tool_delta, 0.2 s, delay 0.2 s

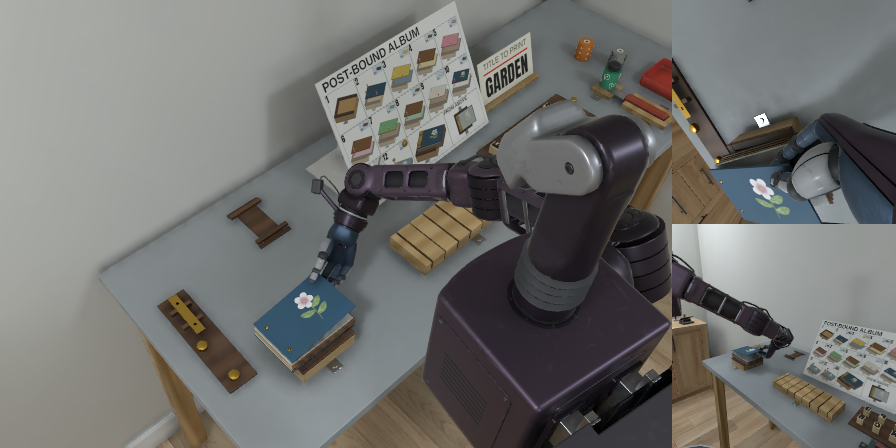R -44 1007 714, -47 10 -88, -4 99 14, 0, tips 11 34 104, 17 45 105, 4 43 105, -10 42 100, -23 40 92. Base. Camera 1895, 0 77 64, 100 0 0

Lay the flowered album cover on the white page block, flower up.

R496502489499501501500t501526486i499487494m500486491r500498499l500500500 B500500500
